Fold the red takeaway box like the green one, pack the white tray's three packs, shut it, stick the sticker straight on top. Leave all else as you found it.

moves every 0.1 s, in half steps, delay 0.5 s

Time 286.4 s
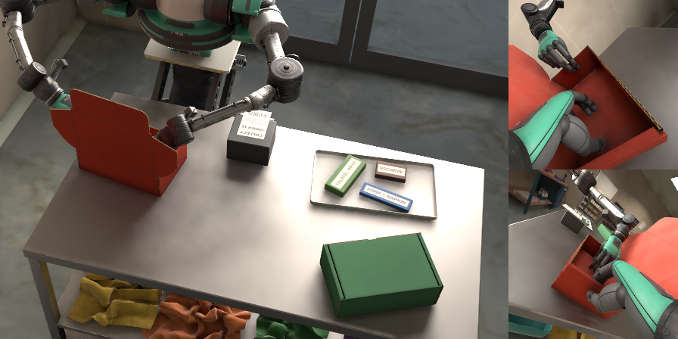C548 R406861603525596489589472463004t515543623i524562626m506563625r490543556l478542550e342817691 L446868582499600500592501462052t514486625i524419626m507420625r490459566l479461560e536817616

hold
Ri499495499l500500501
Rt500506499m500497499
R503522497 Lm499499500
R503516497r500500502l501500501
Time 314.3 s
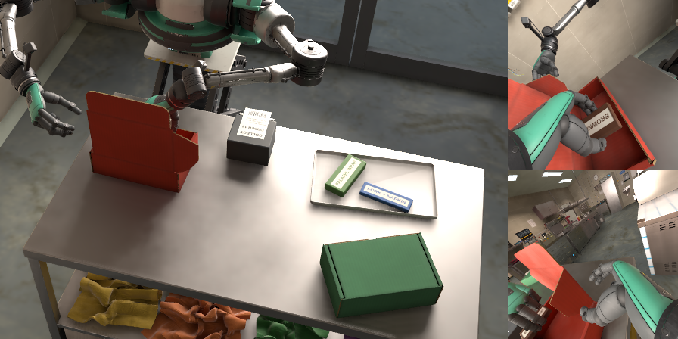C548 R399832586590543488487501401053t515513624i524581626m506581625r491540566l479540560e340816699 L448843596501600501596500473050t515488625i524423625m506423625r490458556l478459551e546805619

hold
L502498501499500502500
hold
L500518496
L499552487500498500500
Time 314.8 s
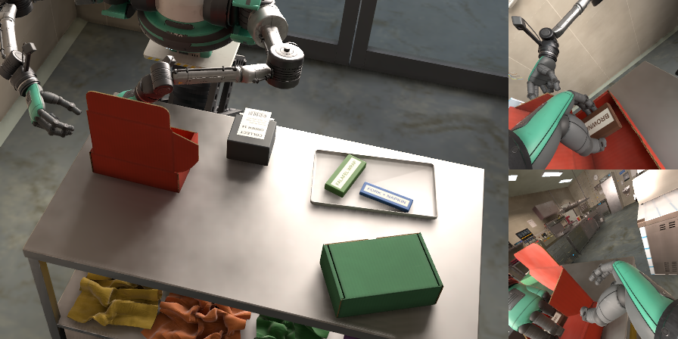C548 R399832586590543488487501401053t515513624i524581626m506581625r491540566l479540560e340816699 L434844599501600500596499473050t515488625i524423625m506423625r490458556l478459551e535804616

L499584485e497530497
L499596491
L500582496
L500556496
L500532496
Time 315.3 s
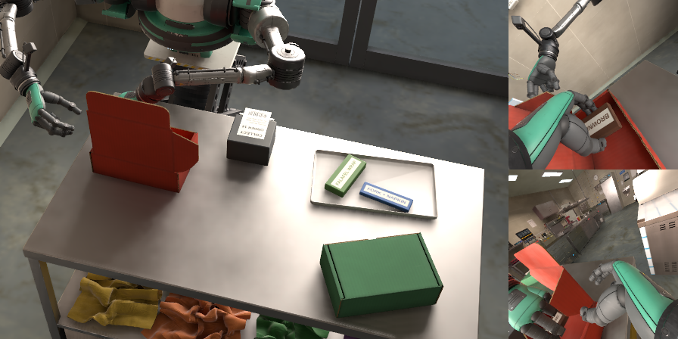C548 R399832586590543488487500401053t515513624i524581626m506581625r491540566l479540560e340816699 L434848598500600500596500473050t515488625i524423625m506423625r490458556l478459551e535806616

L500526496
L499522497t501494500i500503500m500503499
Lt501500500i500501500m500501500
Lt500501500i500499500m500499500
Lt500501500i500498500m500498500
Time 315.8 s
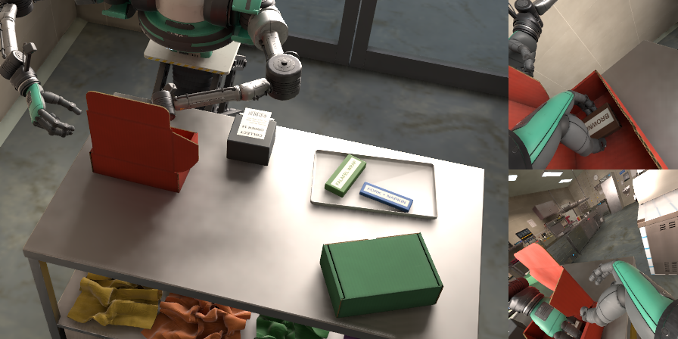C548 R399832586590543488487501401053t515513624i524581626m506581625r491540566l479540560e340816699 L433866596500600500596500474050t515488625i524423625m506423625r490458556l478459551e534813615

Lt500502500i500497500m500497500
Lt500502500i500497500m500497500
Lt500503500i500496500m500496500
Lt500501500i500496500m500496500
hold
Li500499500m500498500
Li500501500
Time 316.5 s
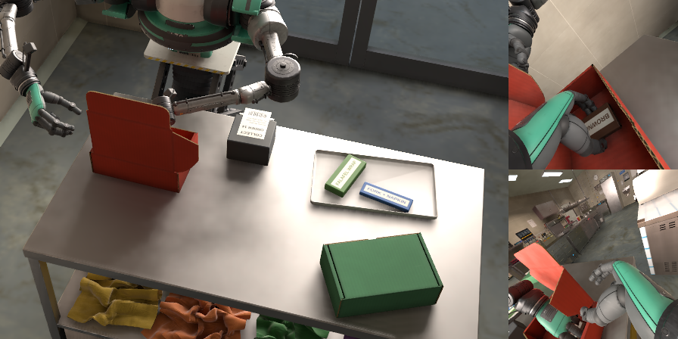C548 R399832586590543488487501401053t515513624i524581626m506581625r491540566l479540560e340816699 L433868595500600500596500474056t515491625i524420626m507420625r490458556l478459551e534815615

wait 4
L501500498
hold
Lm500501501
hold
hold
L501456503m500501500e502474501
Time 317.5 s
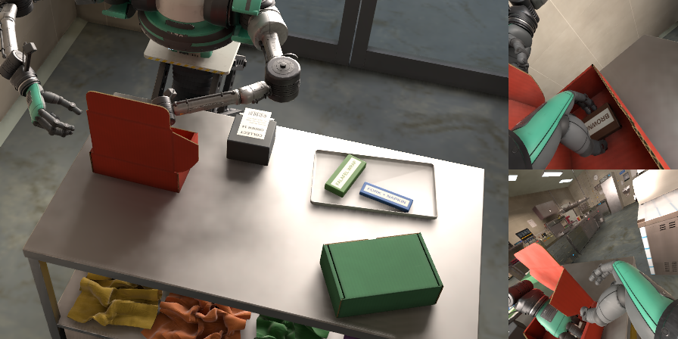C548 R399832586590543488487500401053t515513624i524581626m506581625r491540566l479540560e340816699 L433868595500600500596500474060t515492625i524417626m507416625r490458556l478459551e534815615

L502410505e504452501
L505378504t500499500i500499500m500499499r500502502l500501502
L514388503r500502506l500502505
L546416492
L581450479
L605478471r500500502l501500502e574498525
L613492467501500498500r500500502e574502530
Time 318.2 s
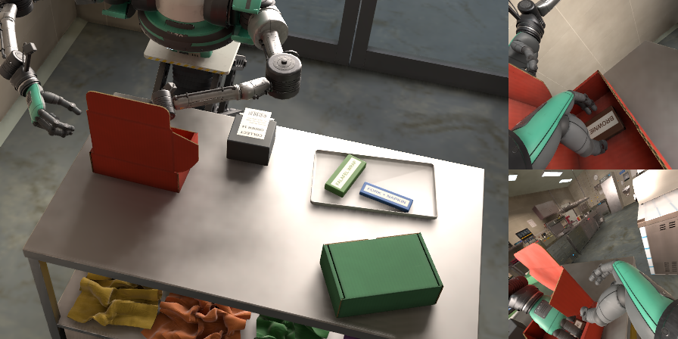C548 R399832586590543488487500401053t515513624i524581626m506581625r491540566l479540560e340815699 L434857596500600500596500474060t515492625i524417626m507417626r490458556l478459551e535808615

L614498468r500500502l501500502e571506533
L612500469r500500502e566510535
L613500467r500500502l500500502e558510534
L613500467501498498500t500499500r500500502l500500502e556510538
L613500467501488498500e555504542
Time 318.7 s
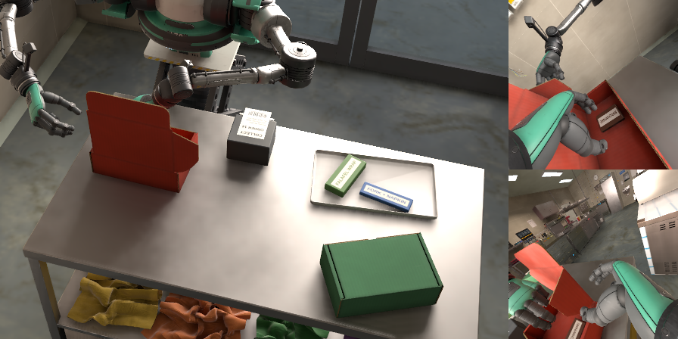C548 R399832586590543488487501401053t515513624i524581626m506581625r491540566l479540560e340816699 L450842592499600500596500474060t515491625i524417626m507416625r490460562l478461556e549805620

L612498469500476500500
L614496470500468500500
L613498472501464498500
L614498474501464498500
L613502478501464498500
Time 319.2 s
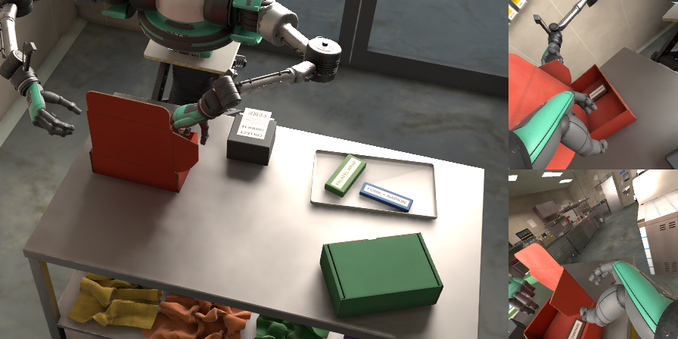C548 R399832586590543488487501401053t515513624i524581626m506581625r491540566l479540560e340816699 L479842583500600500597500475060t515491625i524417626m507416625r490460565l479461559e564807630

L615504483500464500500
L614504485498464499500
L616506486500464500500
L614508485501466498500
L614508485501466498500
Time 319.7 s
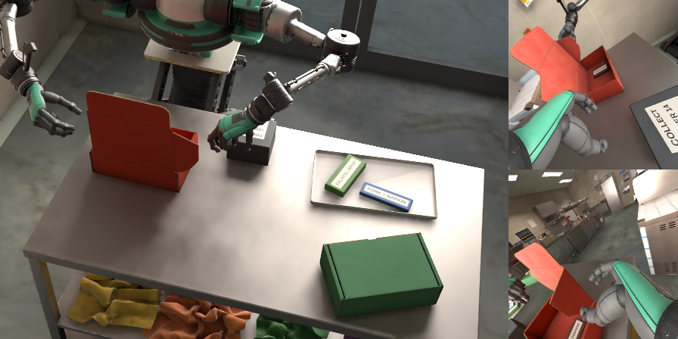C548 R399832586590543488487501401053t515513624i524581626m506581625r491540566l479540560e340816699 L508841576500600500600500504059t516491625i524417626m507416625r490460566l479461559e577809644

L614506485500464500500
L616506486500464500500
L616506486500464500500
L614506487499464497500
L614508485499464497500
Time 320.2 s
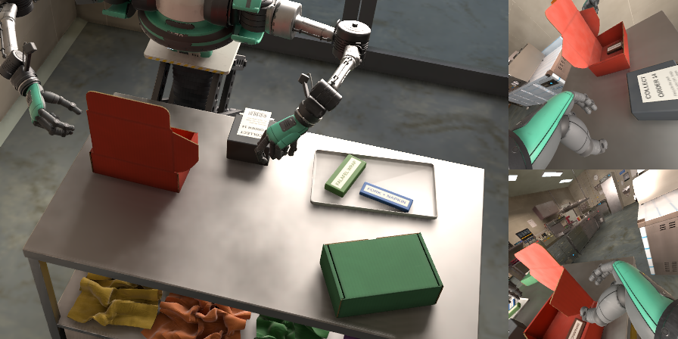C548 R399832586590543488487500401053t515513624i524581626m506581625r491540566l479540560e340815699 L534843572500600500595500532059t516491625i524417626m507416625r490460566l479461559e584810654

L614506485501464498500
L614506485500464500500
L614508487500466500500
L614508485498466499500
L614506485499464497500
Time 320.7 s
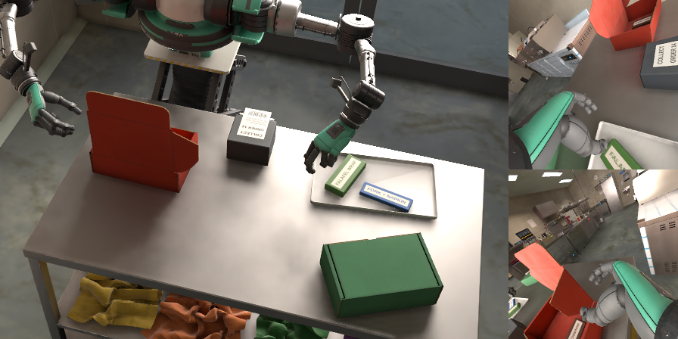C548 R399832586590543488487500401053t515513624i524581626m506581625r491540566l479540560e340815699 L566845568500600500578500562059t516491625i524417626m507416625r490460566l479461559e587810663

L607506487501466498500
L569504492501478498500
hold
hold
hold
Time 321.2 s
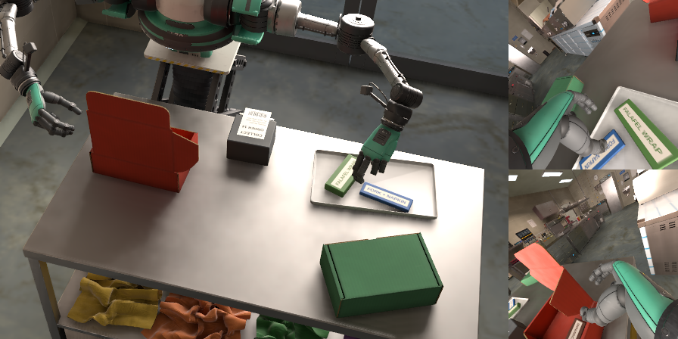C548 R399832586590543488487500401053t515513624i524581626m506581625r491540566l479540560e340815699 L596847564499600500556500583059t516491625i524417626m507416625r490460566l479461559e586810660

hold
hold
R500500500 L498532499i500501500m500501500
L496564499t500494500i500503500m500503500r500500499l500500499
L498584499500502500500t499500500i500501500m499500500r500500501l501500500
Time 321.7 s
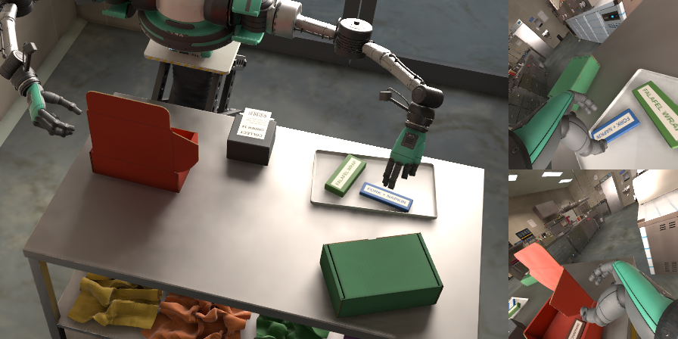C548 R399832586590543488487500401053t515513624i524581626m506581625r491540566l479540560e340815699 L608847563500600500544500590059t516491625i524417626m507416625r490460566l479461559e585810657

L500578500t500495500i500503500m500503500r500500499
L500558500t500501500i500499500m500501500r500500501l500500501
L499536502m500501500
L501524503i500499500
L502520505
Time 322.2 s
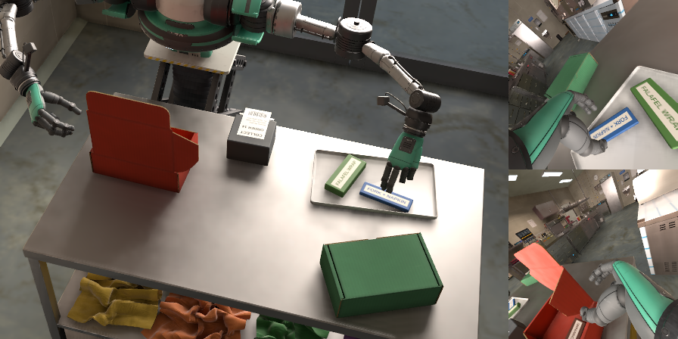C548 R399832586590543488487501401053t515513624i524581626m506581625r491540566l479540560e340816699 L607856563500600500544499590055t516488625i524418626m507417625r490460565l479461559e585812658

L502514505
hold
hold
hold
L500502500
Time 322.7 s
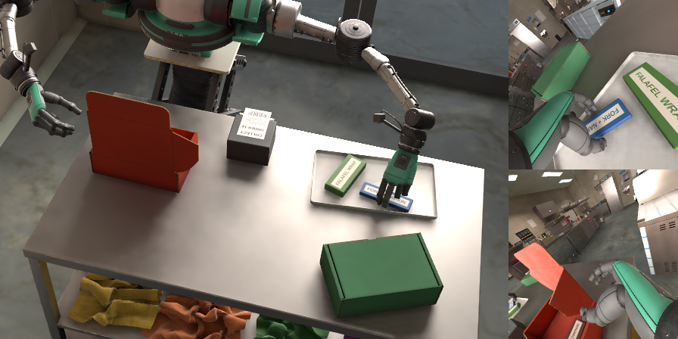C548 R399832586590543488487500401053t515513624i524581626m506581625r491540566l479540560e340816699 L607868563500600500545500589055t515488625i524418626m506418625r490460566l478461560e585813658

L500500500t500498500i500503500m500503500
Lt500495500i500505500m500505500
hold
Lt500496500i500505500m500505500
Lt500496500i500505500m500505500
Lt500496500i500505500m500505500
Lt500500499i500505500m501500500
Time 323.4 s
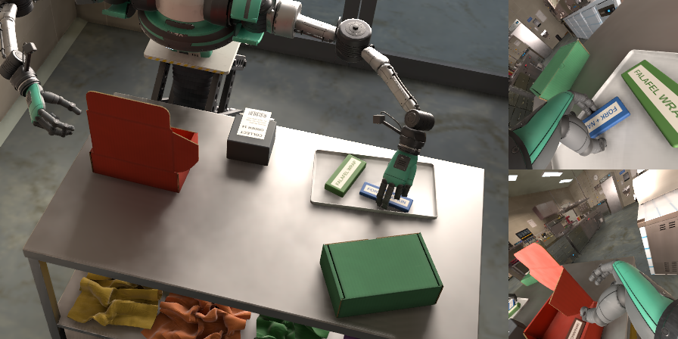C548 R399832586590543488487501401053t515513624i524581626m506581625r491540566l479540560e340816699 L607868563500600500545500589054t515487625i524418625m506420625r490460566l478461560e585813658

Li500506500m500499500
Lt500501500i500506500
Lt500495500i500501500m500503500r500500499l500500499
Lt501489499i499502499m500505499r500500497l500500498
Lt501484498i499503499m500507499l501500497
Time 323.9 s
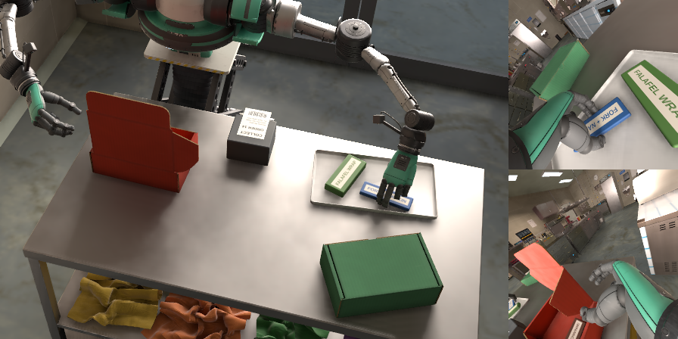C548 R399832586590543488487500401053t515513624i524581626m506581625r491540566l479540560e340816699 L607868563500600500545500589043t515483625i524424626m506426625r490460566l478461560e585813658

L500492500t501487498i499504499r500500497
L500456500t501488498i499506499m500506498r500500497l501499497
L500414500500504500500m500507498r500500497
L495392502500516500500r500500497l500500498
L482396502500526500500t500488498r500500497l500500498
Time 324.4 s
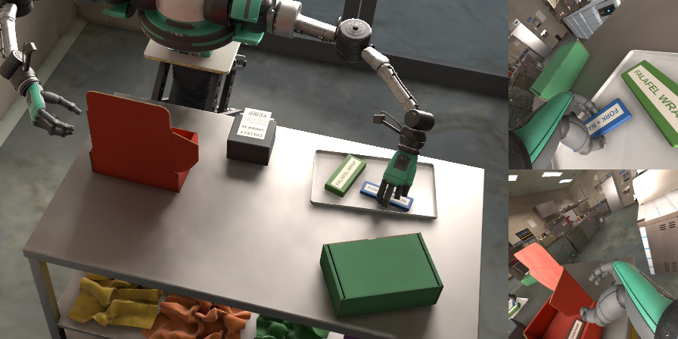C548 R399832586590543488487500401053t515513624i524581626m506581625r491540566l479540560e340816699 L607868563500600500545500589041t515482624i524426625m506426625r490460565l478461559e585813658

L449426505500532500500
L417458510500534500500r500499497l500499498
L397482513502534501500
L390492514502532501500
L388496514502532501500r499499499l500499498
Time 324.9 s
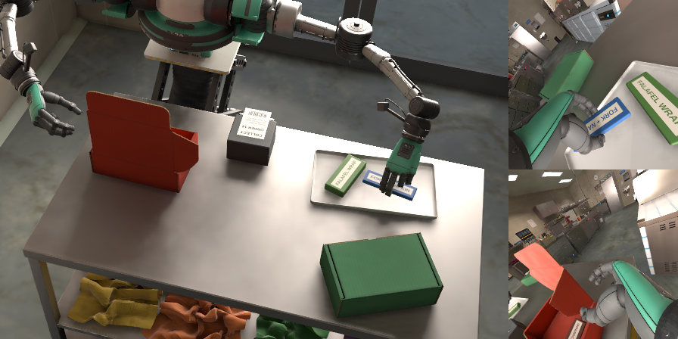C548 R399832586590543488487500401053t515513624i524581626m506581625r491540566l479540560e340815699 L607852564500600500551500586040t516481624i523426625m507427625r490460560l479460555e584811656

L388496514499530502500
L388498514499530502500
L387498516499530502500i500506499r500499499
L388496514501532503500
L388496514502532501500
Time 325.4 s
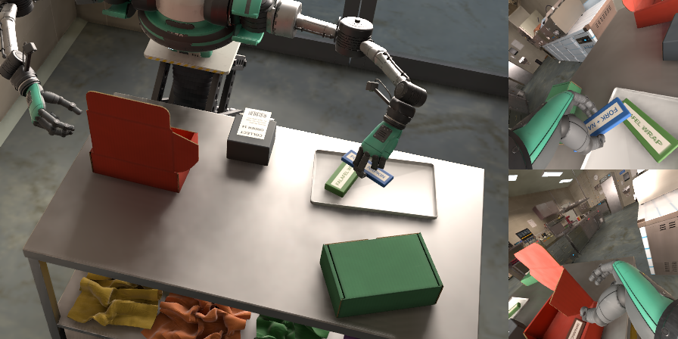C548 R399832586590543488487500401053t515513624i524581626m506581625r491540566l479540560e340816699 L585843566501600500573499568040t515481624i523426625m507427625r490459557l479459552e586810660

L388496514502530501500
L388496514499530502500
L390496514499530502500e487498465
L390496514500532500500
L389494512500532500500
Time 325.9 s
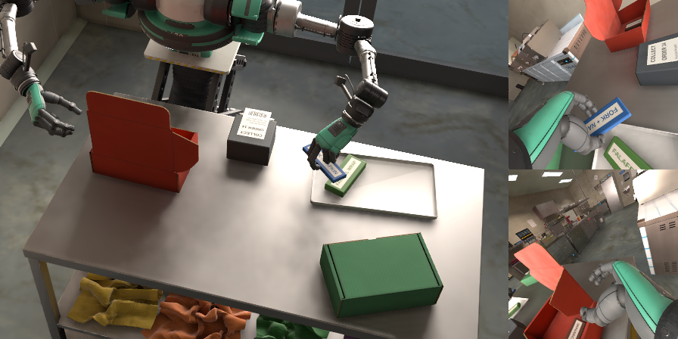C548 R399832586590543488487500401053t515513624i524581626m506581625r491540566l479540560e340816699 L556842570501600500589500546040t515481624i524426625m507427625r490458556l478458551e585810658

L388498514502530501500
L389498516501530503500
L390498519499530502500
L392498520499530502500e461500451
L391500523500530500500e455496449
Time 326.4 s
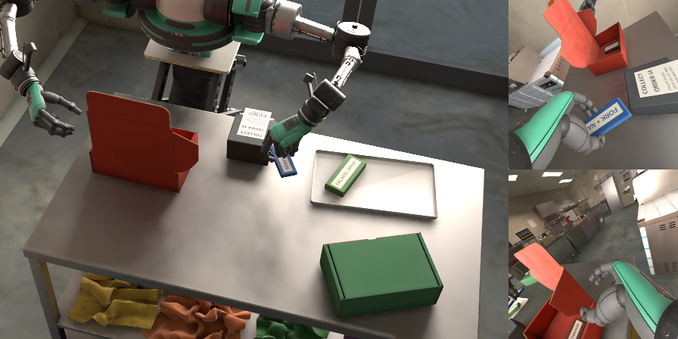C548 R399832586590543488487500401053t515513624i524581626m506581625r491540566l479540560e340815699 L528841573501600500598499520040t515481624i524426625m507427625r490458556l478458551e581811649

L392500526500532500500e451498449
L391504528500530500500e446502450
L392504526499522502500e447502454
L392504526499512502500e445500458
L392504526499506502500e446500463
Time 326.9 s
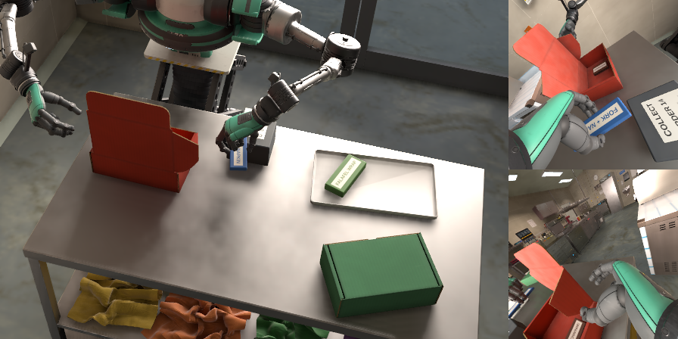C548 R399832586590543488487501401053t515513624i524581626m506581625r491540566l479540560e340815699 L500841578500600500600500493040t515481624i524426625m507427625r490458556l478458551e571811636

L393504524
L393508524
L398506522
L433504513
L474500505
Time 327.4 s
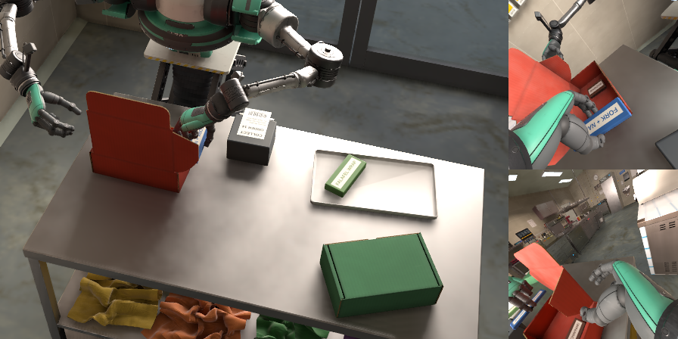C548 R399832586590543488487501401053t515513624i524581626m506581625r491540566l479540560e340815699 L472842584501600500597499474040t515481624i524426625m507427625r490458556l478458551e557811625

hold
hold
hold
L500536496e502508501
L499574491e504522501
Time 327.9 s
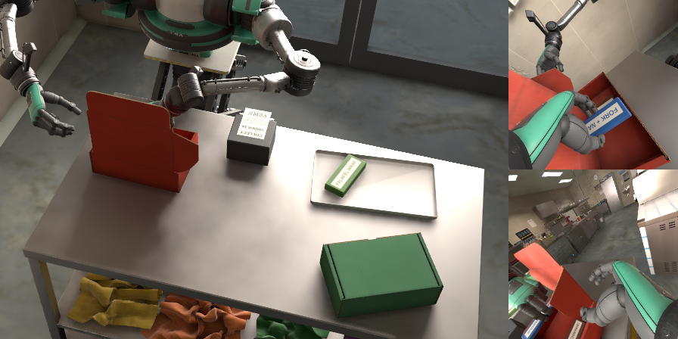C548 R398832586590543488487501401053t515513624i524581626m506581625r491540566l479540560e340815699 L450844589501600500596499474040t515481624i524426625m507427625r490458556l478458551e544812618

L501596492t502488498r500499500
L500590494
L501568498
L498544499
L489522500
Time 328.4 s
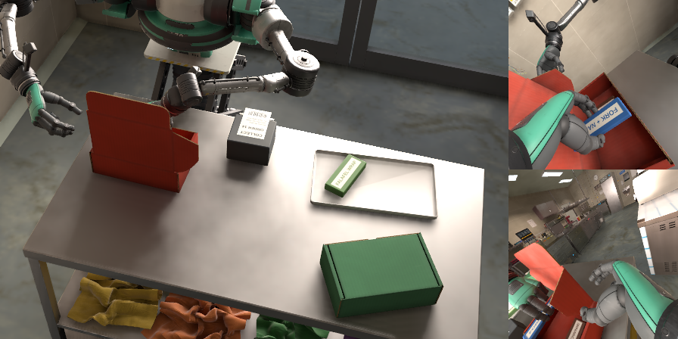C548 R399832586590543488487500401053t515513624i524581626m506581625r491540566l479540560e340816699 L450848589500600500596500474040t515481624i524426625m507427625r490458556l478458551e545814619

L478512502
L471506504
L470504506
L474508505
L478514507t499491499i499504500m499504499
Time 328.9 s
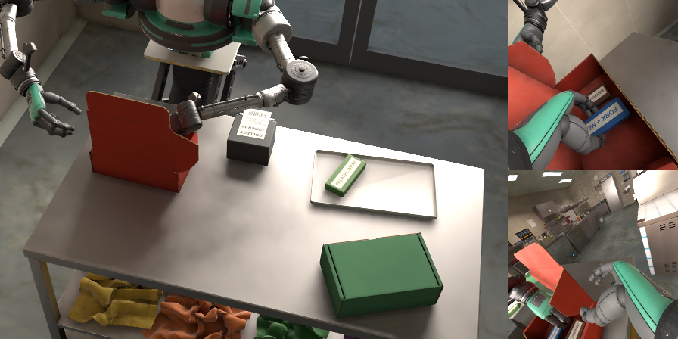C548 R399832586590543488487500401053t515513624i524581626m506581625r491540566l479540560e340816699 L450866587500600500597500474040t516481624i524426625m507427625r490457556l478458551e545821619

Lt500497500i500501500m500501500
L494512504t500499500i500499500m500498501
Lt500499500i501497500m501497501
L497512501501500496500t500500499i500496500m500495501
Lt500500499i500495500m500494501
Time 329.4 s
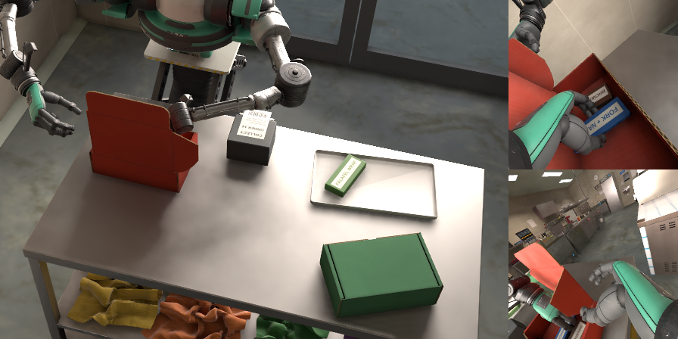C548 R399832586590543488487500401053t515513624i524581626m506581625r491540566l479540560e340816699 L443867588499600499597501474040t517482624i524427625m507428625r490457556l478458551e540821617

Lt500501499i500493500m500493501
Lt500501500i500493500m500492501
Li500493501m500492502
Lt500500501i501493501m501493502
Lt500499500m501493502
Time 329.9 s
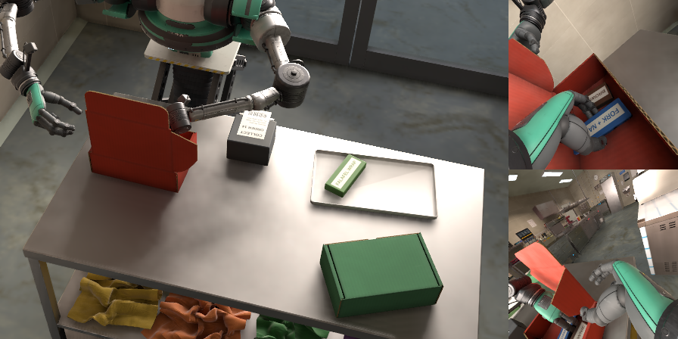C548 R399832587590543488487500401053t515513624i524581626m506581625r491540566l479540560e340816699 L442867588498600500597501474043t517486625i524427625m506429624r490457556l478458551e540822617

hold
hold
Li500499499
L499486504i500500499e497484497
L500444506e499468497
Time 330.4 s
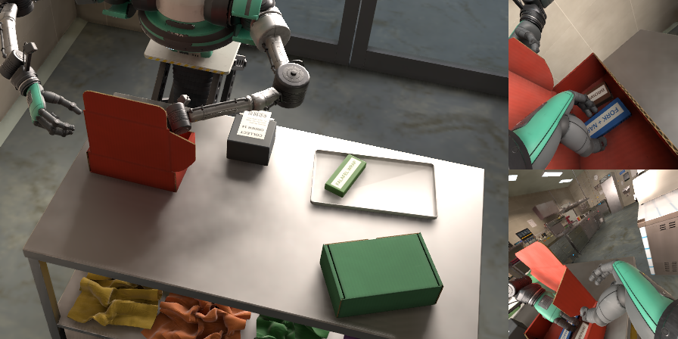C548 R399832587590543488487500401053t515513624i524581626m506581625r491540566l479540560e340816699 L442867588498600500597501474049t517487624i524421626m506424624r490457556l478458551e540822617

L500402504i499502500r500501501l500501501e498454495
L507382505t499500500m499502499r500500503e499450497
L526398503r500502506l500501504e512460502
L560424495r500501503e541472515
L592460489t499501500i500499500m500499500r500503504l501501506
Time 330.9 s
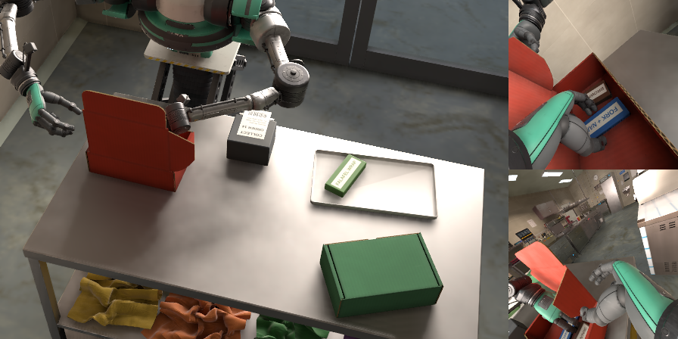C548 R399832586590543488487501401053t515513624i524581626m506581625r491540566l479540560e340816699 L442864589500600500597500474052t517486624i525419625m507419626r490457556l478458551e539819617

L610482486r500501505
L614496485t499502500i500498500l500500503
L616502486m500499500r500500502l500500502
L615502483t500502500i500498500m500498500r500500501e567500544
L615500483e559496543
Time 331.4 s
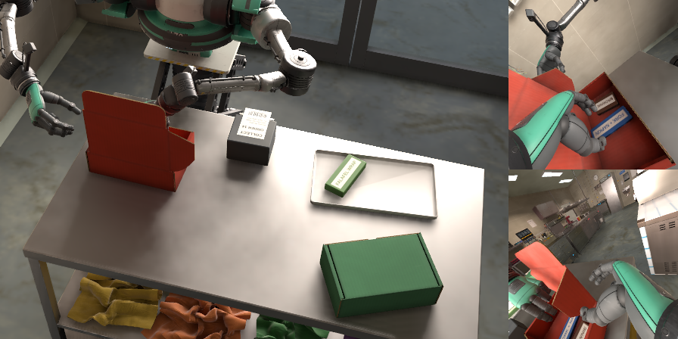C548 R399832586590543488487501401053t515513624i524581626m506581625r491540566l479540560e340815699 L453842588500600500597500474050t516486624i524421625m506420625r490459561l478460555e547811619

L615500483t500502500i500498500m500498500e552498543
L614500485e545500540
L612500486t500502500i500498500m500498500e539498538
L607498487501496498500
L594500488501488498500t500502500
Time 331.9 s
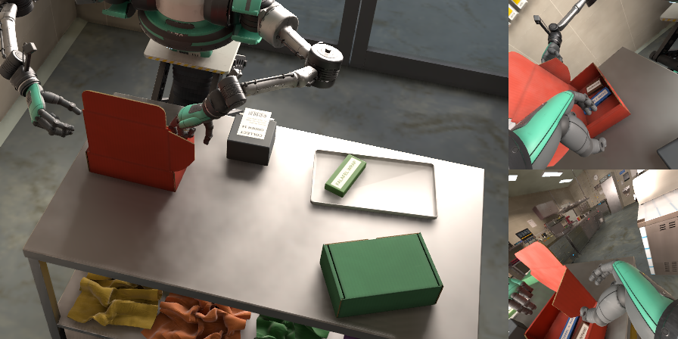C548 R399832586590543488487501401053t515513624i524581626m506581625r491540566l479540560e340816699 L482842584499600499597500474055t515488624i524418625m507418625r490460566l478461559e564812630

L567500493501476498500
L546500496501466498500i500499500
L537498497500460500500
L537500497500460500500m500499500
L537500499500460500500
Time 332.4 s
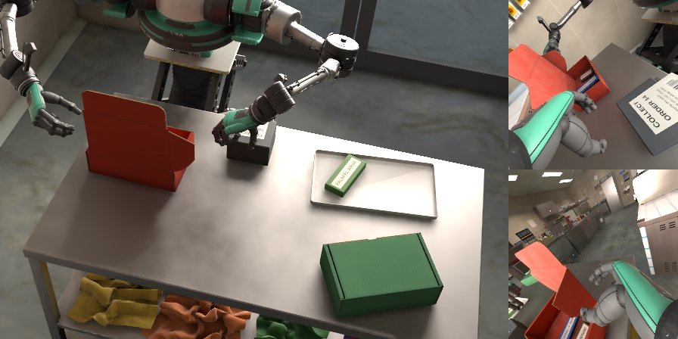C548 R399832586590543488487500401053t515513624i524581626m506581625r491540566l479540560e340815699 L509841581500600500597500478059t515490624i524416625m507416625r490460566l478461559e575812641

L537500499500460500500t500501500i500499500
L537498499500460500500
L537498497500462500500
L537500497498462499500
L537500497498460499500i500499500m500499500
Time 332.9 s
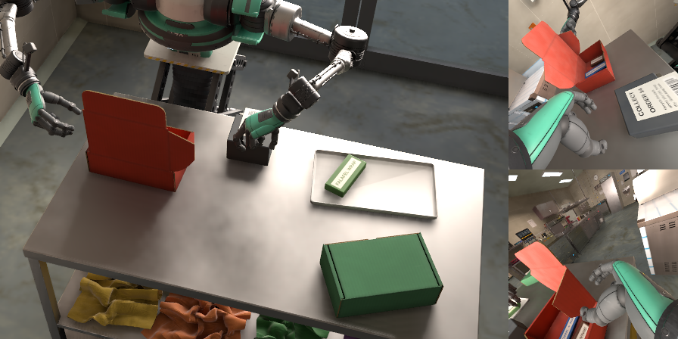C548 R399832586590543488487500401053t515513624i524581626m506581625r491540566l479540560e340815699 L520842580500600500599500510061t515491624i524415625m507415625r490460566l478461559e582811651

L539500499500460500500
L539498499500460500500t500501500
L537500497500460500500
L537500497500462500500m500499500
L537500499500462500500
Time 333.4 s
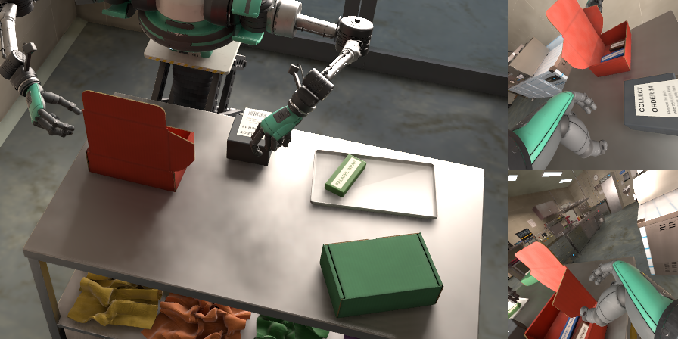C548 R399832586590543488487501401053t515513624i524581626m506581625r491540566l479540560e340815699 L530842579500600500590500544062t515492624i524414625m507415625r490460566l478461559e587810661

L537498499498460499500t500501500i500499500
L537498499500460500500e507500528
L539498498500460500500e505504526
L539498498500462500500
L537500497500462500500t500501500i500499500m500499500
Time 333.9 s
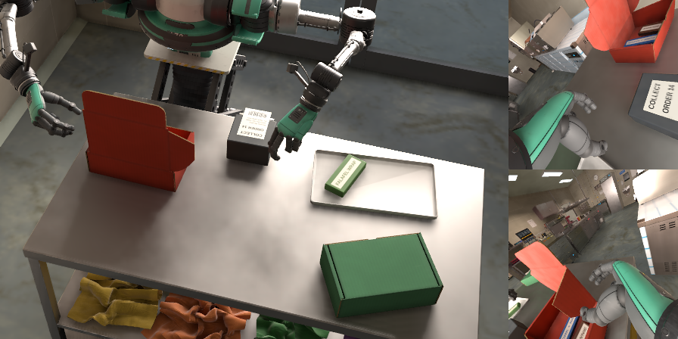C548 R399832586590543488487501401053t515513624i524581626m506581625r491540566l479540560e340815699 L539842578500600500570500572064t515493624i524414625m507413625r490460566l478461559e589808670

L537500499500460500500
L537500499498460499500
L537498497498460499500
L537498497500460500500t500501500
L537498497501462498500
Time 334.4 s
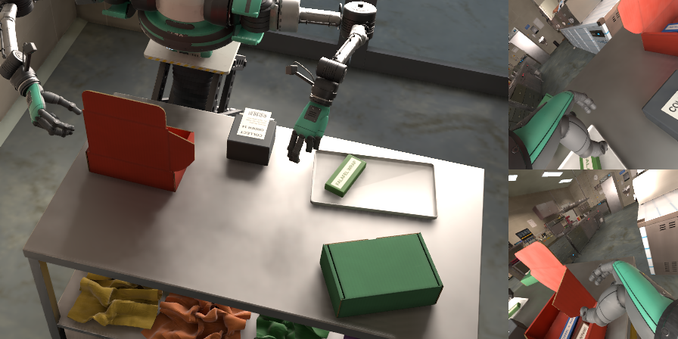C548 R399832586590543488487501401053t515513624i524581626m506581625r491540566l479540560e340816699 L549842578500600500541500591065t515493624i524413625m507413625r490460566l478461559e590808676

L537500499501462498500i500499500m500499500
L537500499500460500500
L537500499500460500500t500501500
L539498498500460500500
L539498498500460500500i500499500m500499500
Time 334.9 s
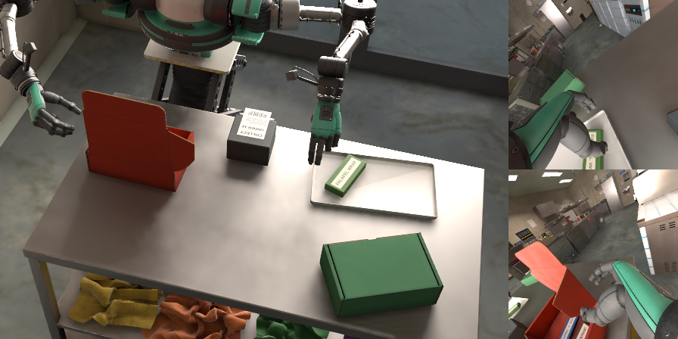C548 R399832586590543488487500401053t515513624i524581626m506581625r491540566l479540560e340816699 L558842577500600500507500600067t515494624i524412625m507412625r490460566l478461559e591807679

L537500497500460500500
L537500497499462497500t500501500
L537500497499462497500
L537498499500460500500
L533500502500460500500
